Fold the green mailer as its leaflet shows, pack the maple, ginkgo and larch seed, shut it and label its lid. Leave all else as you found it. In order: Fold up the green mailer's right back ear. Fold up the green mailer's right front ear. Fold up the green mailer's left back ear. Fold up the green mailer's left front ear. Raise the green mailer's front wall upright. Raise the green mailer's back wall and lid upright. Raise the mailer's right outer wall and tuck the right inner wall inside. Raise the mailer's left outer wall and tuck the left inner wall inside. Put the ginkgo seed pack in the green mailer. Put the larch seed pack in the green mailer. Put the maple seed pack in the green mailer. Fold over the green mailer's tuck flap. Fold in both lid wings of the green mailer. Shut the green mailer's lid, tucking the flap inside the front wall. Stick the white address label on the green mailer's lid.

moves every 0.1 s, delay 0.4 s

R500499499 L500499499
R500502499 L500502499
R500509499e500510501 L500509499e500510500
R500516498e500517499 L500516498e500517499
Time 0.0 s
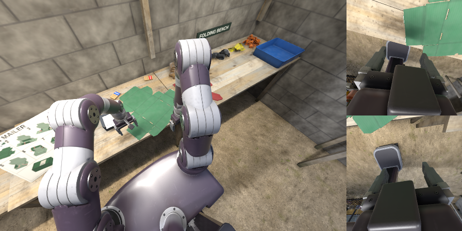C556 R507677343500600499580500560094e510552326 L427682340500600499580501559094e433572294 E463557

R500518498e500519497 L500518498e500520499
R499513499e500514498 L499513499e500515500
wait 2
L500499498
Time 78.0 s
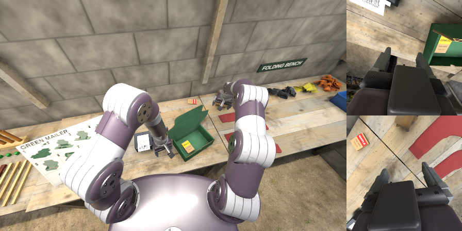C551 R581667399512594532593500464092e560576323 L474680321501600500591499542071e465557300 E500551

L473505547504502502500
L474507549506504502500
L476509549508505502500
L478510549510506502500
L479511549510507502500
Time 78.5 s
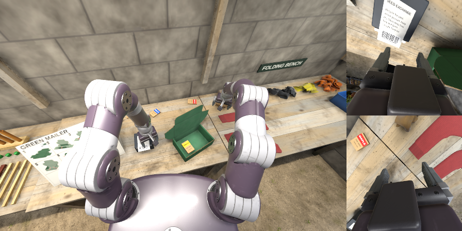C551 R581667399512594532593500464092e560575323 L459681340501600501589499545074e455561310 E500551

L479512549510508503500
L478512550510509504500
L478511549509509505503
L479511550509509505500
L480511547509509505500
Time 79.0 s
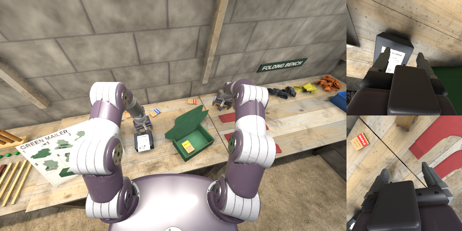C551 R581667399512594532593500464092e560575323 L448686365499599514594495535074e449571320 E500551

L483509539508507504500
L487506528506505503500
L492503515504503502500
hold
hold
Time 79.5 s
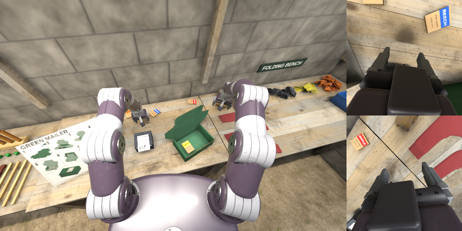C552 R581667398512594532593500464092e560575322 L438693390496596529598499519077e444585329 E500551

hold
B503500503
L500499500 B513499510
B526498520
B538498530
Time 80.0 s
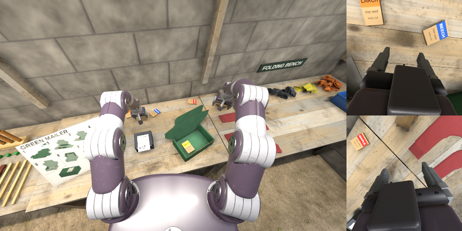C551 R581667398512594532593500464092e560575322 L436694396495594533599500516077e443588330 E500551

B547498538
B553498542
B553498542
B548498539
B538498532
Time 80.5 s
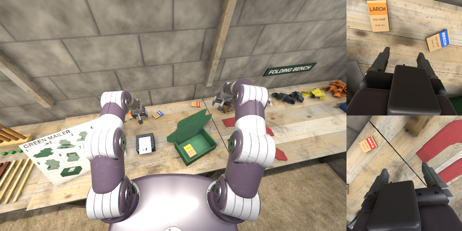C551 R581667399512594532593500464092e559576328 L435694397495594534599500516077e442588334 E500551

B526498522
B513499511
hold
hold
hold
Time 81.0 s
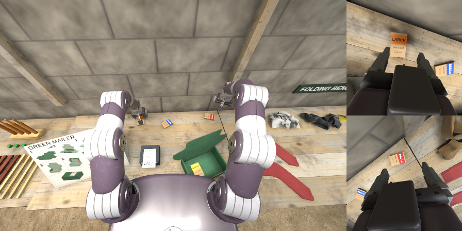C552 R581667397512594531593500464092e560575321 L436695395495594533599500516077e443587329 E500551

hold
hold
hold
hold
hold
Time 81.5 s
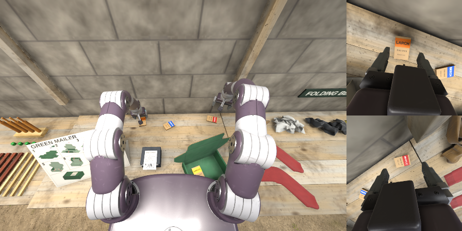C551 R581666399512594532593500464092e560575323 L436694396495594533599500516077e443588331 E500551

hold
hold
R498521501498499500500 L499508500497499499500
R496542502497497501500 L498516499494499499500
R495554503496496501500 L498521499493498499500
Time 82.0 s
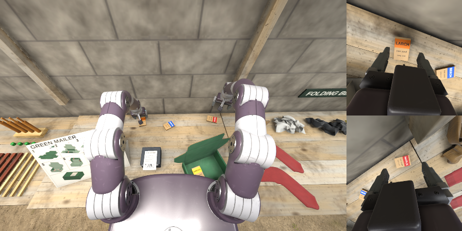C551 R581667398512594532593500464092e560575323 L436694396495594533599500516077e443588331 E500551

R495553504497497501500 L498519500493498499500
R495552502497497501500 L498515499494499499500
R495550501497497502500 L498510499496499499500
R496542501497497501500 L499505498
R497531501498498501500
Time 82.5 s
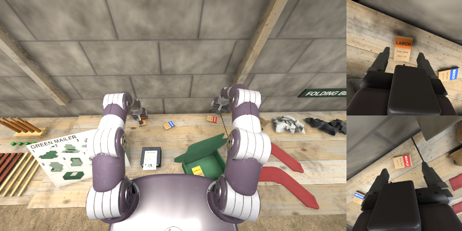C552 R580684400510596528595499468092e561590329 L435701396495597526598500518077e442596334 E500551

R498516500
hold
hold
hold
R499499499
